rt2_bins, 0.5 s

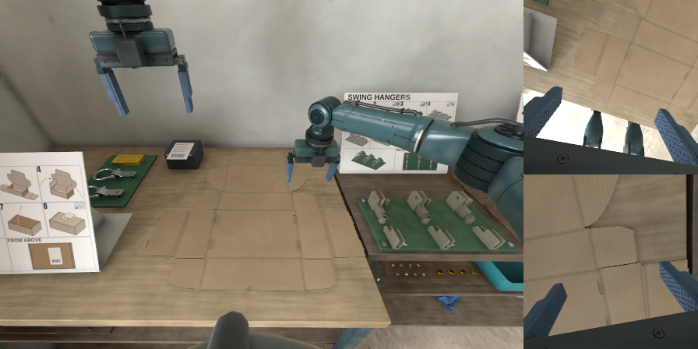R 589 -209 124, 8 2 -100, -7 -100 -3, 110. L 534 141 379, 0 0 -100, 0 -100 0, 110. Base. Camera 114 -10 538, 77 -9 -63, -12 -99 0

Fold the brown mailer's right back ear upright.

0 122 127 128 131 140 117 0 128 128 128 128 128 128 0 128 128 128
